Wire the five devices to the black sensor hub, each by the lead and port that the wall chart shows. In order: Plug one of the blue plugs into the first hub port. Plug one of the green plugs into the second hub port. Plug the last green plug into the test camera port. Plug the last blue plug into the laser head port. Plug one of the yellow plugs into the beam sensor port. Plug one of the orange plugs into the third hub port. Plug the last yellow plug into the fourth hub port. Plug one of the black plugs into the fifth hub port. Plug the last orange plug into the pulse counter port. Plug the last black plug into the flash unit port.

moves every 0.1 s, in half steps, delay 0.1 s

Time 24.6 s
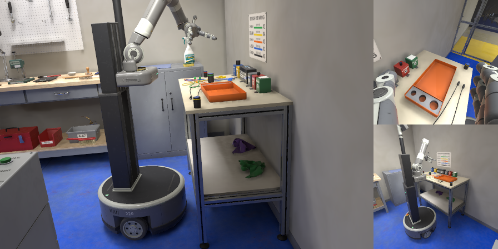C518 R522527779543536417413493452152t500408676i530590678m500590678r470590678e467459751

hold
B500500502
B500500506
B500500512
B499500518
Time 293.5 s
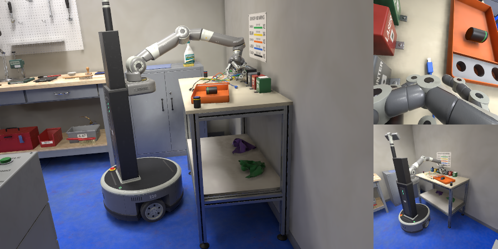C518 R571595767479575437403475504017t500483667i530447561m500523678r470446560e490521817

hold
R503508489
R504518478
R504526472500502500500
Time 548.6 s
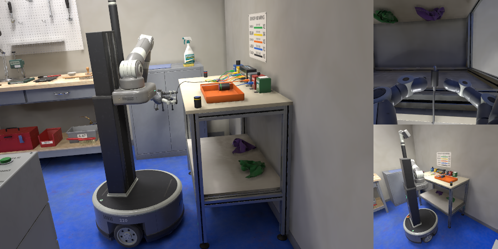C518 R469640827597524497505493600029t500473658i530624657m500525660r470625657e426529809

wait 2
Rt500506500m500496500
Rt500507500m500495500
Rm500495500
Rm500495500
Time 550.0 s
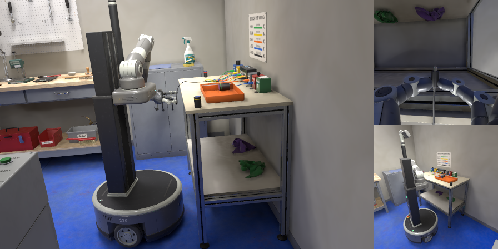C518 R470640827597524497504493600008t500482659i530624657m500513661r470624657e426529809

Rt500516489i500492506m500473480r500492506
Rt500518489i500492506m500471480r500492506
Ri500492506r500492505
Ri500492505r500492505
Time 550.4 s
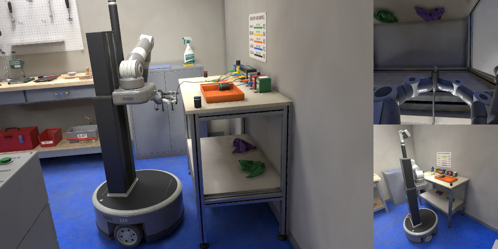C518 R470640827597524497504493600006t500483657i530615665m500513660r470615665e426529809

Ri500492505m500471479r500492505
Ri500492505r500492505
Ri500492505r500492505
Ri500492504r500492504
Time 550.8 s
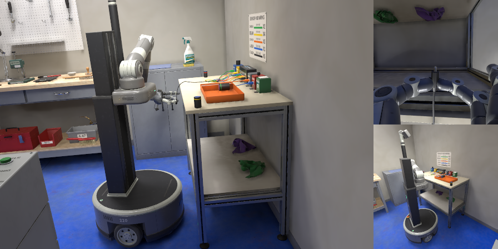C518 R470640827597524497504493600006t500483658i530605671m500512660r470605671e426529809

hold
Rr500496502
Ri500497501r500497501
hold
hold
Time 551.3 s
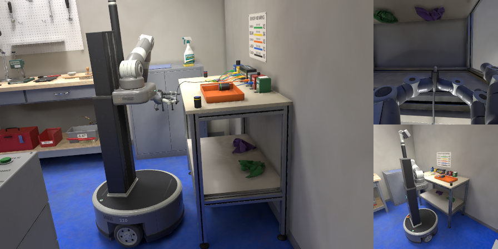C518 R470640827597524497504493600006t500483658i530596676m500512660r470595676e426529809

hold
Ri500514493r500514493
Ri500518490r500518490
Ri500517489r500517490
Ri500517488r500517488
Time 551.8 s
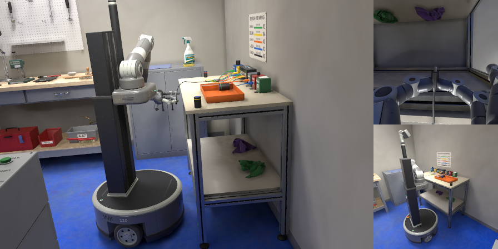C518 R470640827597524497504493600006t500483658i530609669m500512660r470608669e426529809

Ri500513490r500514489
Ri500510492r500511491
Ri500505495
hold
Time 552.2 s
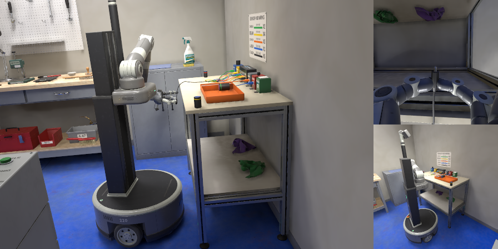C518 R470640827597524497504493600006t500483658i530624657m500512660r470625657e426529809

hold
R486480499500500506500
R469460499499502514500
R461436496500504524500
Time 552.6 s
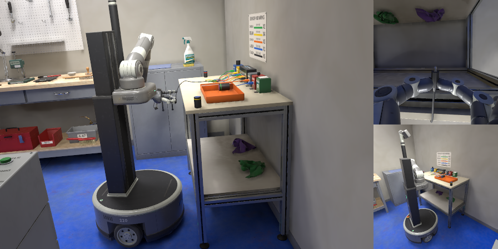C518 R467637827596527497505494600006t500483658i530626655m500512660r470626656e426527808

R462420497501504534500
R477418499506506538500e562388408
R493422498508508541500
R507424499510510543500
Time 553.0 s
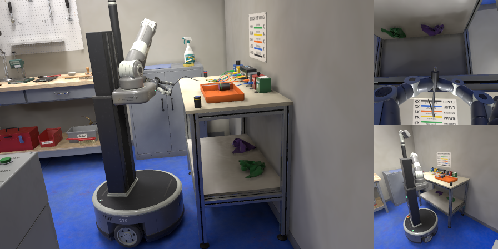C518 R460621827586551496509493599006t500483658i530626655m500512660r470626656e435505793

R516424499512512543500e529404375
R523426498514512544500e499408373
R527426497515516546500e479420377
R533424497517520545500e472436390
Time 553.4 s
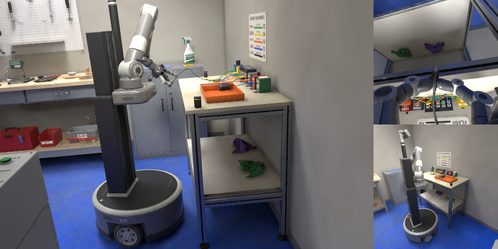C518 R463605826564577495520489597006t500483658i530626655m500512660r470626655e441484767

R537420499520524542500
R545416499521530540500
R552414498520534539500
R557414494521540535500
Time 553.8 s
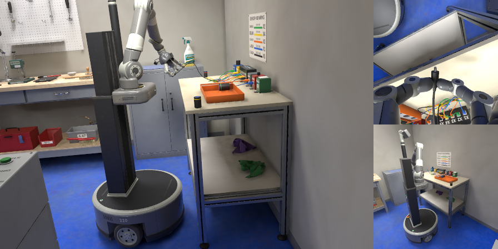C518 R471588826537593498543485589006t500483658i530626655m500512660r470626655e437473745

R560416491521544529500
R561420487520548525500
R564424484520552522500
R567428481521558516500
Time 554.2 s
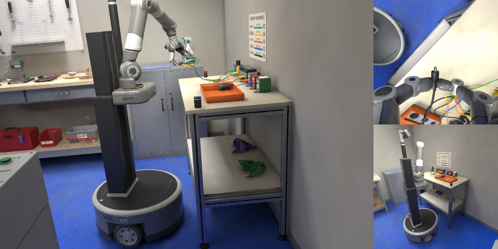C518 R483570824517598504573484566006t500483658i530626655m500512660r470626655e435471735

R567432476519562512500
R566436471518564508500
R566440466517568503500
R563446459513570502500
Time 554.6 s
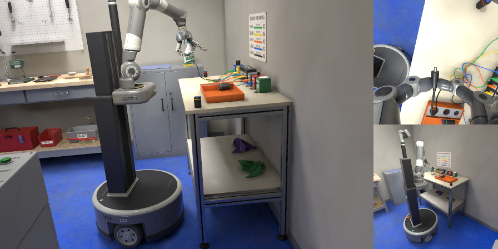C518 R498555818513598512597485521006t500483658i530626655m500512660r470626655e433469731

R560452453511572500500
R557458447507574499500
R553464440504574499500
R552472436503572497500
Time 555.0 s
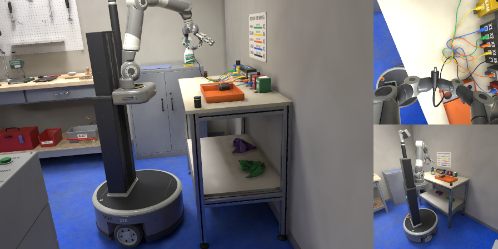C518 R512544807519598511592486464006t500483658i530626655m500512660r470626655e430469729

R552480427500570497500
R550488421499568499500
R548496420497562500500
R548504420497554503500
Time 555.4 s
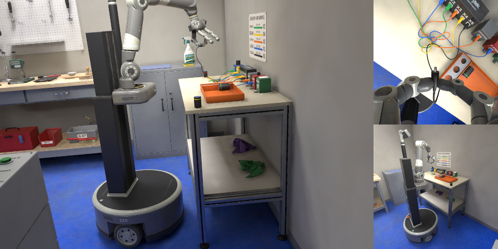C518 R523540790523597500560486421006t500483658i530626655m500512660r470626655e430469728

R547512418497548503500
R546520417499540501500
R541524418499532501500
R539532418497526503500
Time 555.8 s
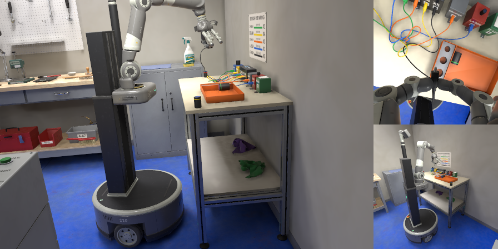C518 R534544772520598492529486405006t500483658i530626655m500512660r470626655e435470727

R539538421497522503500
R540540422499518501500
R538544424500512503500
R537548425500510503500
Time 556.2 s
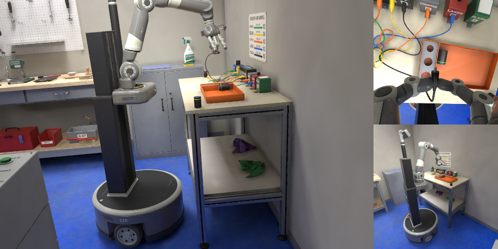C518 R543552754516598488514485402006t500483658i530626655m500512660r470626655e441471725

R534548431500508503500
R529542440499506501500
R523534451499504501500e525510483
R516524464499504501500
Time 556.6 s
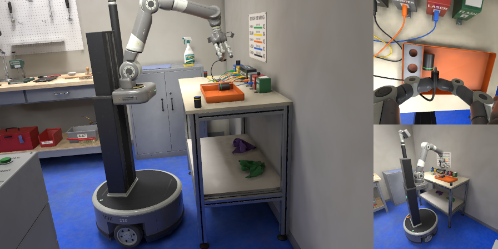C518 R550563739512598487509486401006t500483658i530626655m500512660r470626655e448473722

R511516476
R505508490
hold
hold
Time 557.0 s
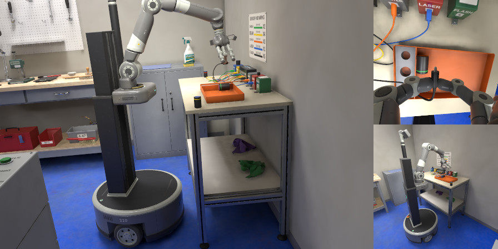C518 R552566735512598486508485401006t500483658i530626655m500512660r470626655e451475720

hold
R513504488501500499500
R529510473503502500500
R547516459504502502500
R557520450507500502500
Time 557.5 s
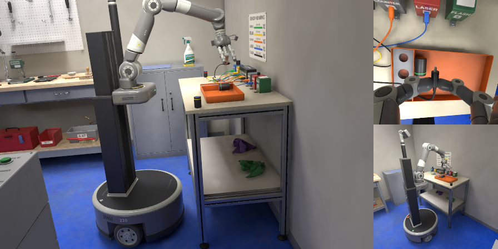C518 R555567732512598487507486401006t500483658i530626655m500512660r470626655e453476719

R559526449508500500500
R559532451510502499500
R557540458511502500500
R554548461513502499500
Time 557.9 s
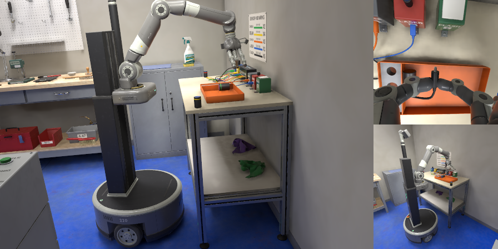C518 R568573722511599493506492401006t500483658i530626655m500512660r470626655e465483714

R549558468513502499500
R542564475513502499500
R532570484510502499500
R522570491506500497500
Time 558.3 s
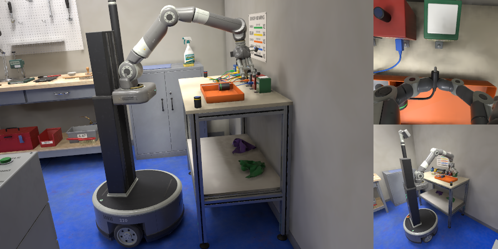C518 R579585715509600502505502400006t500483658i530626655m500512660r470626655e477493707

R513556496503500497500e519524482
R507540499503500497500
R503526497501500499500
R501518501
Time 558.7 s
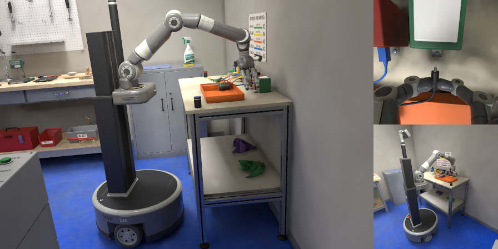C518 R582598713510599506505505400006t500483658i530626655m500512660r470626655e482499704

R501508501501500499500
hold
hold
hold
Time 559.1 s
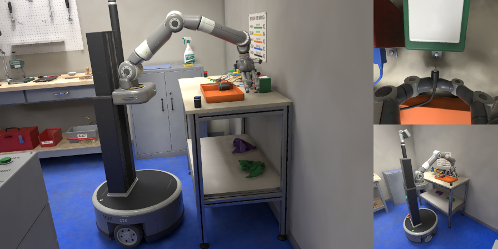C518 R583600713510599507505506400006t500483658i530626655m500512660r470626655e482500703

hold
R507500499
R514500501
R518502502
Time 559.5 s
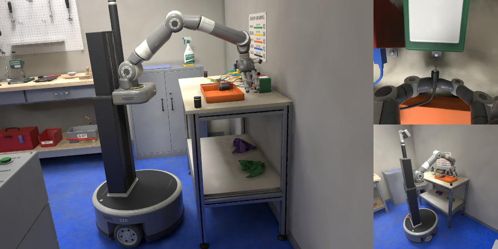C518 R583600713510599507505506400006t500483658i530626655m500512660r470626655e483500703

R520502501
R517500501
R517500501
R514500501499500499500
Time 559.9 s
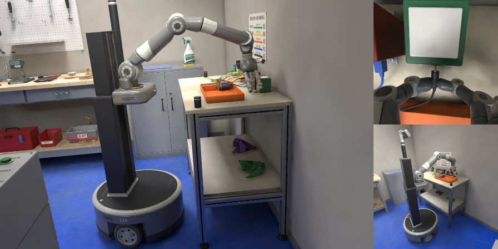C518 R587601714510599507505506400006t500483658i530626655m500512660r470626655e486504704

R508500500
R508500500
R510500499
R508500500
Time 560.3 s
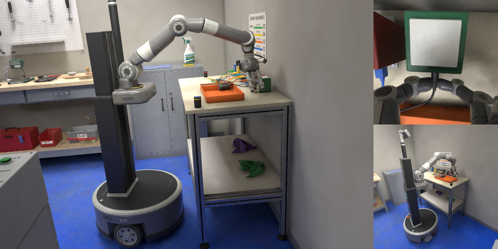C518 R590600714511599506505506400006t500483658i530626655m500512660r470626655e487506705

R508498500
R510498499
R513500499
R513498499
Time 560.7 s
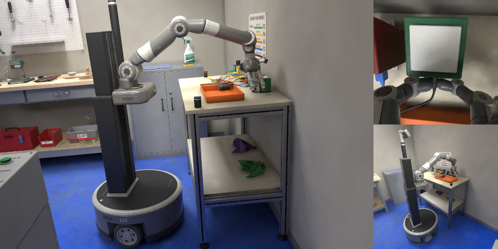C518 R591601714510599506505506400006t500483658i530626655m500512660r470626655e489507705

R516498499
R516500499
R514500501
R510498499
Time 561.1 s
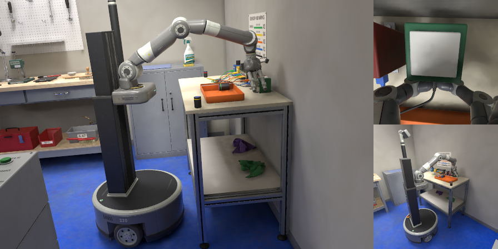C518 R593601714510599506504506400006t500483658i530626655m500512660r470626655e490509706

R513500499
hold
hold
hold
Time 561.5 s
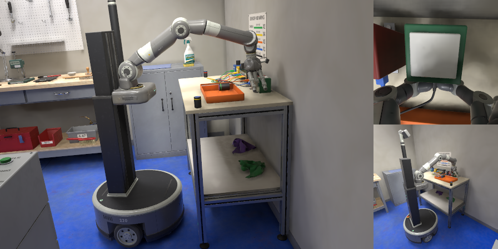C518 R593601714510599506505506400006t500483658i530626655m500512660r470626655e490509706

Rt500509495m500484491
Rt500500499m500499500
Rt500498500m500501500
Rt500497500m500503500
Rt500496500m500504500
Rt500492501m500510500
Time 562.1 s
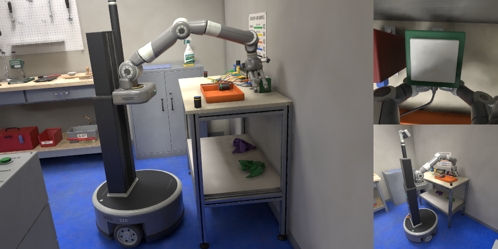C518 R595600714511599506505506400009t500481658i530626655m500513660r470626655e491510706

Rt500487501i500499501m500512500r500499501
Rt500492500
Rt500497500
Ri500499501
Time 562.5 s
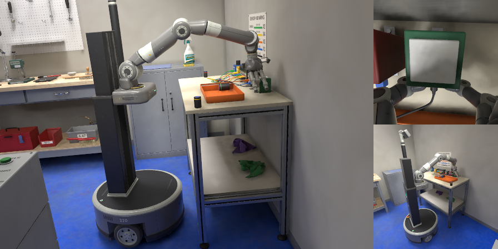C518 R595601714511599506505506400031t500471658i530625656m500525660r470626656e491510706

Rt500501500
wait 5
R497494500
R496484501
R493470501
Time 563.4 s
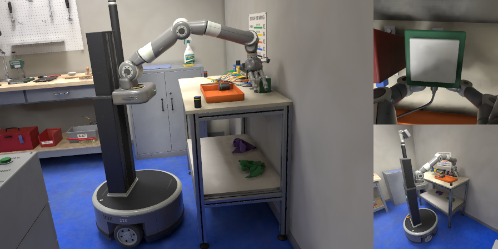C518 R594600714511599506505506400032t500471658i530625657m500527660r470625656e491510706

R487456501
R480446505503500500500
R468442510504502499500
R453446519509502495500
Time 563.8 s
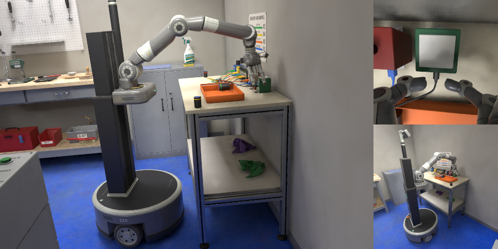C518 R591591715511599507505507400032t500471658i530624657m500527660r470625656e487504706

R434454531517504492500
R422464539523506490500
R418480543526508487500
R413492548527508486500e402438479
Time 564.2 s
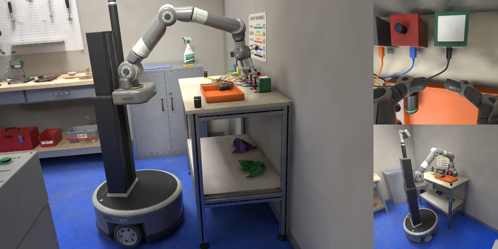C518 R578581721518597518502518402032t500471658i530624657m500527660r470625656e470488704

R409498549529508484500
R407500550530508483500
R416500548526506484500
R428500540520506487500
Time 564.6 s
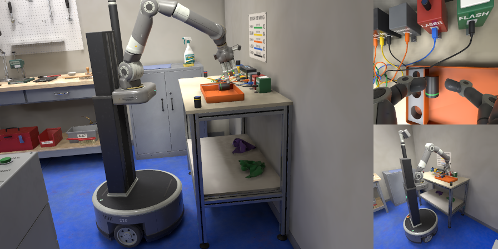C518 R558580733532588536499538407032t500471658i530624657m500527660r470625656e448476701

R451506526514504492500
R471514516
R488512508503500500500
R497504503503500500500
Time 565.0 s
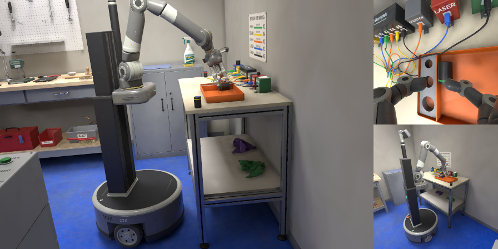C518 R547581739539581543499547412032t500471658i530624657m500527660r470625656e437471704

hold
hold
Rt500499505i500496503m500493503r500497503
Rt500500506i500485511r500486511
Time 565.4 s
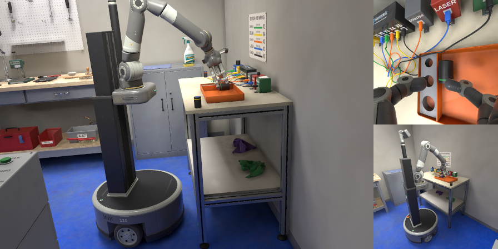C518 R546582740539581544499548412032t500471658i530624657m500527660r470625656e437471703

Rt500500506i500484512m500493503r500484513
Rt500500504i500483511m500499504r500485511
Ri500482510m500501504r500483511
Rt500499502i500482509m500503504r500482510
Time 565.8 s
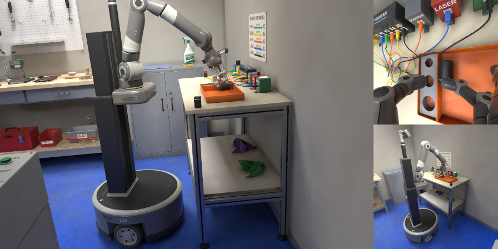C518 R546582740539581544499548412026t500471665i530608669m500520665r470611668e437471703

Ri500482508m500504504r500482509
Ri500481507m500505504r500481508
Ri500481506m500505504r500481507
Rt500500501i500481505m500505504r500481506
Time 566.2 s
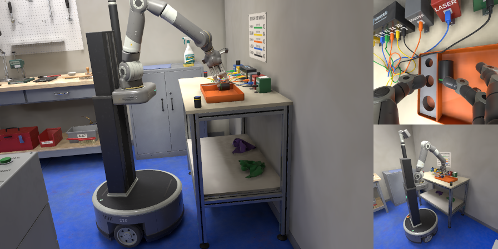C518 R546582740539581544499548412032t500470666i530586679m500525670r470589680e437471703

Rt500499501i500481504m500505503r500480505
Rt500496503i500480503m500505503r500480504
Rt500493505i500483502m500504503r500483503
Rt500506507i500488502m500495503r500486502
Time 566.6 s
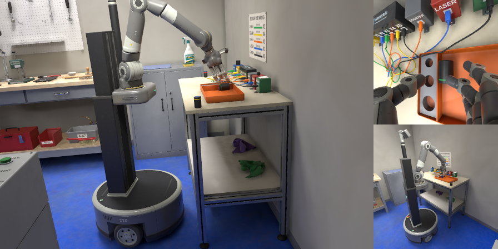C518 R546582740539581544499548412040t500467669i530562685m500531675r470564687e437471703

Rt500533508i500480504m500492508r500482502
Rt500559499i500468504m500484512r500468502
Rt500574481i500469502m500483510r500465500
Ri500474500m500487504r500476499
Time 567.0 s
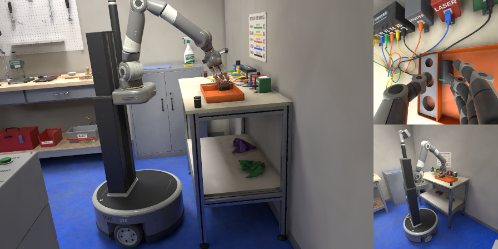C518 R546582740539581544499548412014t500490680i530539689m500527685r470541690e437471703

Rt500536481m500490500r500489499
Rt500520487i500494500m500485499r500490499
Rt500513490i500467486m500449486r500455481
Rt500505491i500423420m500400419r500418412
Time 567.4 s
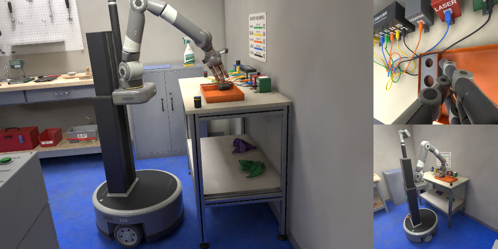C518 R546582740539581544499548412000t500523675i530515690m500538692r470517690e437471703

Rt500493490i500449357m500422354r500455352
Rt500491488i500512359m500460338r500521359
Rt500495487i500544415m500471340r500550419
Rt500501491i500535470m500480343
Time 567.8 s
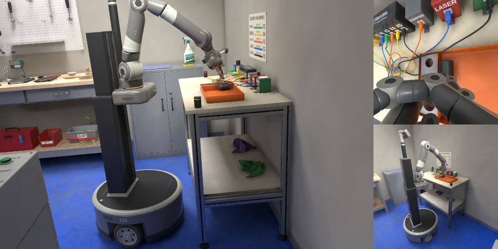C518 R546581740539581544499548412000t500500676i530450558m500512686r470449555e437471703

Rt500506493m500487346
Rt500511492m500492347
Rt500495499i500539471m500478356r500543471
Rt500484498m500452403
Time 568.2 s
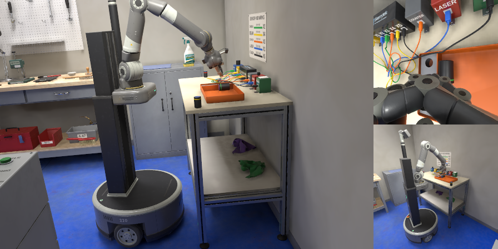C518 R546582740539581544499548412000t500484670i530451556m500497679r470450553e437471703

Rt500485498m500470467
Rt500494497m500511502
Rt500500499m500510502
Rt500502500m500509501
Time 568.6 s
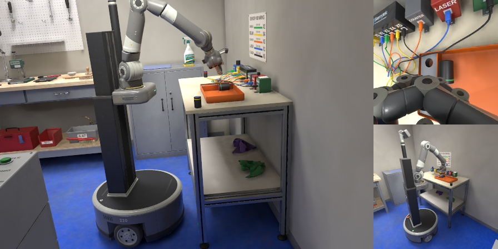C518 R546582740539581544499548412000t500467665i530451556m500485669r470450552e437471703

Rt500501501m500509501
Rt500500502m500509500
Rt500500502m500511502
Rt500499502m500511502
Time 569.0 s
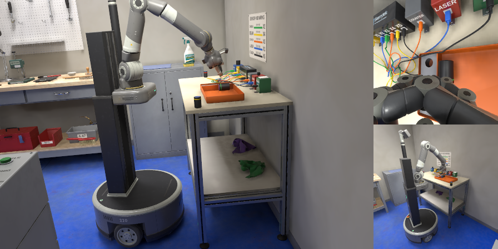C518 R546582740539581544499548412007t500468666i530451556m500498673r470450552e437471703

Rt500500502m500512503
Rt500500502m500512503
Rm500513503
Rt500495501m500511503
